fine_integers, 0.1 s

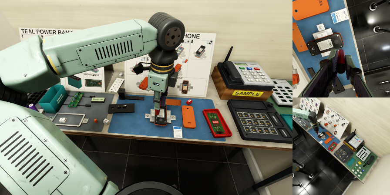R 580 -16 948, 0 0 -100, -95 31 0, 13. Base. Head 4 45. Camera 237 5 1320, 70 5 -71, 6 -100 0
58011,-1558,94757,-18382,25451,14,1314,0,0,0,646,7898

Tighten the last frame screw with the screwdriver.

57912,-1565,94357,-18604,25290,14,0,2,-25,-1,637,7893
